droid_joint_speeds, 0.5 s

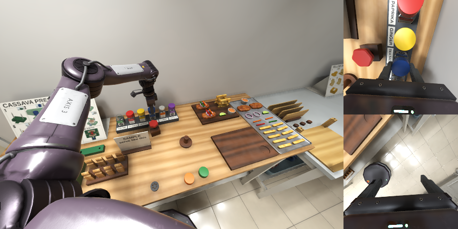R joints 6 130 -15 105 -72 37 103, 362 -507 269, 0 0 -100, 0 -100 0, 110. L joints 105 31 -131 56 -69 29 -117, 617 350 108, 0 0 -100, 79 61 0, 47. Torso joints 765. Base. Head 20 44. Camera 132 27 620, 67 25 -70, 34 -94 0

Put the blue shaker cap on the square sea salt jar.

[0.01, 0.00, 0.00, 0.00, 0.00, 0.00, 0.00, 0.00, 0.10, -0.05, -0.21, 0.07, 0.15, 0.13, -1.15, 0.62, 0.000, 0.000, 0.000, 0.000, 0.00, 0.00]
